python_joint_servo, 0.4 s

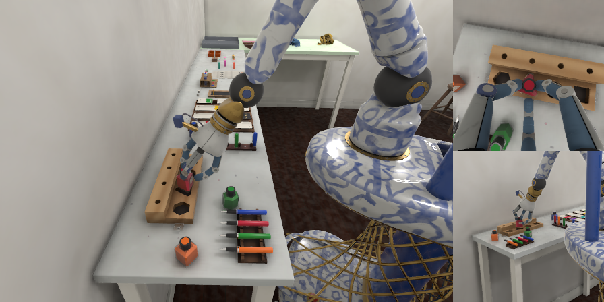R joints -31 30 4 123 13 -7 105, 485 300 77, 45 32 -83, 16 -95 -28, 29, tips 0 -19 146, 13 12 147, -26 16 146. Torso joints 524. Base. Camera 193 695 471, 35 -75 -56, -90 -43 2
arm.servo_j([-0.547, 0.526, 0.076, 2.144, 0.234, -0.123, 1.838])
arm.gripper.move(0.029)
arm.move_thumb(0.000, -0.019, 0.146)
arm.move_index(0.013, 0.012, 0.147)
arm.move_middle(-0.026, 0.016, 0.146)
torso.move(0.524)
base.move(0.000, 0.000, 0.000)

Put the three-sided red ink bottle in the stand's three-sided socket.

arm.servo_j([-0.577, 0.527, 0.050, 2.154, 0.193, -0.150, 1.811])
arm.gripper.move(0.014)
arm.move_thumb(0.000, -0.010, 0.141)
arm.move_index(0.004, -0.001, 0.141)
arm.move_middle(-0.027, 0.016, 0.147)
